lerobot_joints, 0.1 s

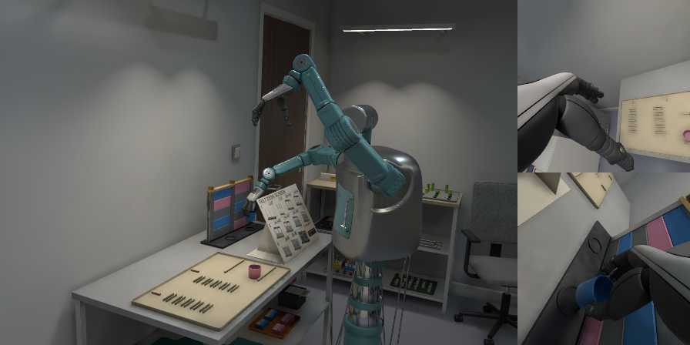R joints 65 86 -84 89 116 -33 -61, 448 -502 99, 13 -15 -98, 74 67 0, 43, tips 15 19 126, 25 77 125, 3 77 124. L joints 132 26 -64 70 80 -114 42, 478 184 624, 0 0 -100, -100 0 0, 96, tips 15 12 123, 21 -106 124, 4 -106 125. Torso joints 349. Base. Camera 757 1778 750, -15 -97 -18, -99 14 4
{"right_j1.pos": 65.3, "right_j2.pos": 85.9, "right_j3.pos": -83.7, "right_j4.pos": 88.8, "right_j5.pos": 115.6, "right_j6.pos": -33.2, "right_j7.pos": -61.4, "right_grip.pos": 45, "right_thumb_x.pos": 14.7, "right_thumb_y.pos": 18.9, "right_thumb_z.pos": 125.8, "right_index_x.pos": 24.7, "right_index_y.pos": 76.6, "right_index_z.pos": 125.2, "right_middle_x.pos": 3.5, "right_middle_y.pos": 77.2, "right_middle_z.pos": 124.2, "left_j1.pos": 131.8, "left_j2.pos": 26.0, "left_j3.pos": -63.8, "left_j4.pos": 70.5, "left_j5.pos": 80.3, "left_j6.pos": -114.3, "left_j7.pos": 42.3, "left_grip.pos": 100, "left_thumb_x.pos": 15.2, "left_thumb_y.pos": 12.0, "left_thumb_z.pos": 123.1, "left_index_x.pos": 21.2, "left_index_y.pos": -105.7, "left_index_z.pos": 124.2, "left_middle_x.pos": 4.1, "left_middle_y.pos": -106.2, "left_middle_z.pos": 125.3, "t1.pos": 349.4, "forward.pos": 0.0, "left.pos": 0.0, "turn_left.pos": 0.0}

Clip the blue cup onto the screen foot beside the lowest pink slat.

{"right_j1.pos": 61.9, "right_j2.pos": 83.4, "right_j3.pos": -84.6, "right_j4.pos": 86.0, "right_j5.pos": 119.0, "right_j6.pos": -29.6, "right_j7.pos": -65.9, "right_grip.pos": 29, "right_thumb_x.pos": 15.5, "right_thumb_y.pos": 31.1, "right_thumb_z.pos": 124.5, "right_index_x.pos": 24.4, "right_index_y.pos": 70.5, "right_index_z.pos": 124.4, "right_middle_x.pos": 4.2, "right_middle_y.pos": 71.8, "right_middle_z.pos": 122.7, "left_j1.pos": 131.8, "left_j2.pos": 26.1, "left_j3.pos": -63.8, "left_j4.pos": 70.5, "left_j5.pos": 80.3, "left_j6.pos": -114.3, "left_j7.pos": 42.3, "left_grip.pos": 100, "left_thumb_x.pos": 15.2, "left_thumb_y.pos": 12.0, "left_thumb_z.pos": 123.1, "left_index_x.pos": 21.2, "left_index_y.pos": -105.7, "left_index_z.pos": 124.2, "left_middle_x.pos": 4.1, "left_middle_y.pos": -106.2, "left_middle_z.pos": 125.3, "t1.pos": 349.5, "forward.pos": 0.0, "left.pos": 0.1, "turn_left.pos": 0.0}
